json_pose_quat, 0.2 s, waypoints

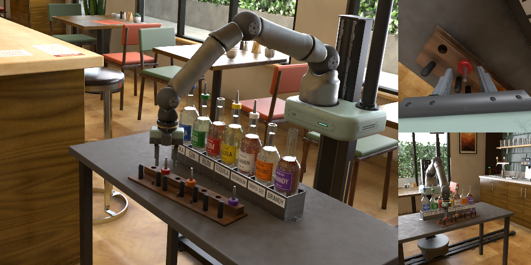R 667 -107 72, 0 0 -100, -80 61 1, 47. Base. Camera 1641 1233 749, -60 -73 -32, -78 62 6
{"arm": {"position": [0.667, -0.107, 0.072], "rotation": [0.001, 0.444, -0.896, -0.002], "gripper": 0.047}, "base": [0.000, 0.000, 0.000]}

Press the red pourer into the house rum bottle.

{"arm": {"position": [0.667, -0.107, 0.054], "rotation": [0.001, 0.441, -0.898, -0.001]}, "base": [0.000, -0.001, 0.000]}
